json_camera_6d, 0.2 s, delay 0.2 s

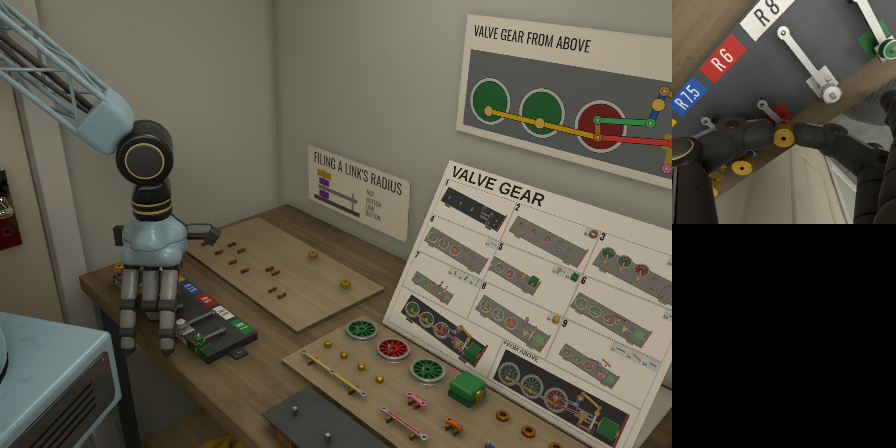R -289 142 1021, -2 90 43, -1 43 -90, 13, tips 0 -20 157, 30 98 175, 0 17 159, -30 98 175. Base. Camera 612, 1 -90 -44
{"arm": {"position": [-0.289, 0.142, 1.021], "rotation": [1.000, 0.023, -0.005, -0.015, 0.434, -0.901], "gripper": 0.013, "thumb": [0.000, -0.020, 0.157], "index": [0.030, 0.098, 0.175], "middle": [0.000, 0.017, 0.159], "ring": [-0.030, 0.098, 0.175]}, "base": [0.000, 0.000, 0.000]}

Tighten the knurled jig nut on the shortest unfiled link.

{"arm": {"position": [-0.290, 0.142, 1.020], "rotation": [0.915, 0.192, -0.355, -0.403, 0.393, -0.827], "gripper": 0.000, "thumb": [0.000, -0.006, 0.150], "index": [0.030, 0.095, 0.176], "middle": [0.000, -0.004, 0.147], "ring": [-0.030, 0.096, 0.176]}, "base": [0.000, 0.000, 0.000]}
